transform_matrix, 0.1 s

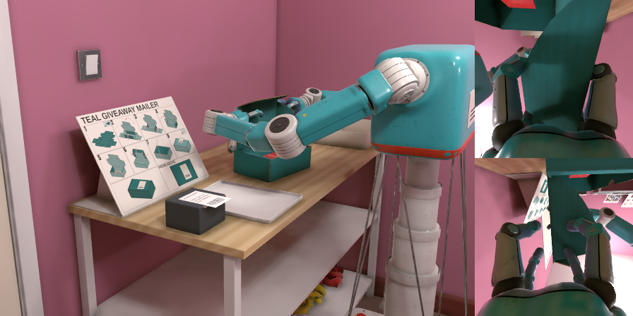R 530 -53 172, 17 97 -17, -67 24 70, 55, tips 0 -34 123, 34 0 123, 0 34 123, -34 0 123. L 547 131 174, -6 -98 -18, 71 8 -69, 70, tips 0 42 124, 40 0 123, 0 -42 123, -41 0 123. Base. Camera -304 1642 535, 50 -82 -27, -86 -52 0
right matrix: -0.719 -0.674 0.170 0.530 0.006 0.239 0.971 -0.053 -0.695 0.699 -0.167 0.172; gripper: 0.055; thumb: 0.000 -0.034 0.123; index: 0.034 0.000 0.123; middle: 0.000 0.034 0.123; ring: -0.034 0.000 0.123
left matrix: -0.697 0.715 -0.064 0.547 0.172 0.080 -0.982 0.131 -0.697 -0.695 -0.178 0.174; gripper: 0.070; thumb: 0.000 0.042 0.124; index: 0.040 0.000 0.123; middle: 0.000 -0.042 0.123; ring: -0.041 0.000 0.123
base: 0.000 0.000 0.000

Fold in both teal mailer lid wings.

right matrix: -0.719 -0.674 0.171 0.529 0.006 0.240 0.971 -0.045 -0.695 0.699 -0.168 0.173; gripper: 0.057; thumb: 0.000 -0.034 0.124; index: 0.035 0.000 0.123; middle: 0.000 0.035 0.123
left matrix: -0.696 0.715 -0.065 0.547 0.174 0.080 -0.981 0.130 -0.697 -0.694 -0.180 0.174; thumb: 0.000 0.041 0.123; index: 0.035 0.000 0.123; ring: -0.039 0.000 0.122
